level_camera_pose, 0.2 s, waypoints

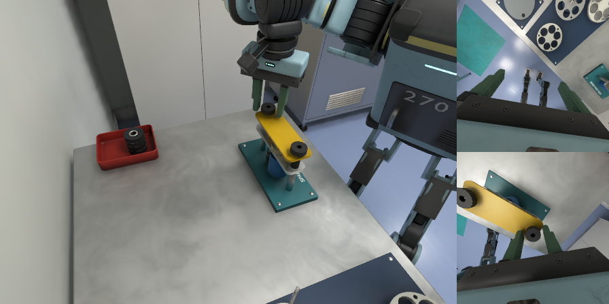R 84 357 487, 0 100 0, -90 0 43, 39. L 366 274 159, 0 100 0, -78 0 63, 110. Base. Camera 491, 0 71 71, 100 -1 0
R521589372500600500410500543039 L592569290500600500422500563110 B500500500

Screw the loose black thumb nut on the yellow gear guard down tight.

R521589372500600500400500494039
